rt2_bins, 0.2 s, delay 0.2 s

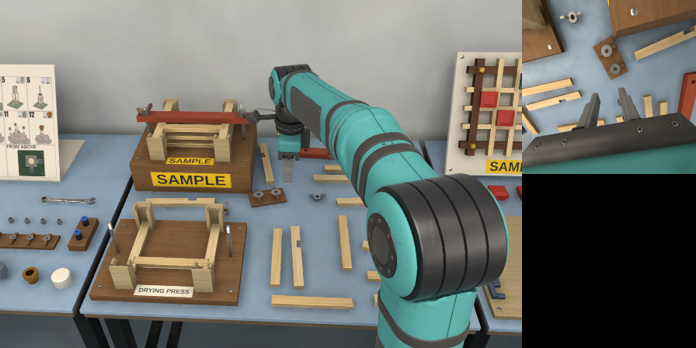R 674 98 102, -1 3 -100, 99 -14 -1, 34. Camera -200 213 802, 78 -5 -63, -8 -100 -2

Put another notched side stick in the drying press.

0 150 90 119 126 128 128 176
